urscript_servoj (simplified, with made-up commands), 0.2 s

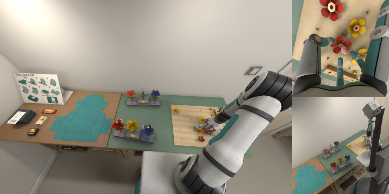R joints 39 42 114 1 24 -21, 422 -295 51, 0 0 -100, 95 -32 0, 60, tips 0 -38 146, 113 -37 129, 22 31 147, -23 31 147, -113 -36 129. Torso joints 802. Base. Camera 19 190 895, 64 4 -76, 7 -100 0
servoj([0.6867, 0.7321, 1.9877, 0.0107, 0.4197, -0.3737])
rq_move(158)
set_thumb([0.000, -0.038, 0.146])
set_index([0.113, -0.037, 0.129])
set_middle([0.022, 0.031, 0.147])
set_ring([-0.023, 0.031, 0.147])
set_little([-0.113, -0.036, 0.129])
set_torso([0.802])
set_base([0.000, 0.000, 0.0000])

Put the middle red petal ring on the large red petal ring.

servoj([0.6840, 0.7457, 1.9859, 0.0101, 0.4081, -0.3704])
set_thumb([0.000, -0.038, 0.147])
set_little([-0.112, -0.036, 0.130])
set_base([0.000, 0.000, 0.0001])
